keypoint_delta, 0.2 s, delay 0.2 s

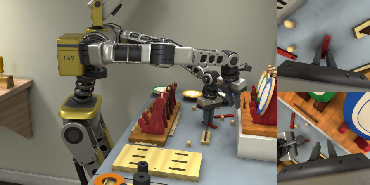R 392 488 1341, 25 95 19, 58 1 -81, 23. L 319 624 1479, 0 100 0, -86 0 -51, 16. Base. Camera 640, 0 31 95, 100 0 0

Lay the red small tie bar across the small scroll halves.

R500500500 L491433535512499511487499488 B500500500
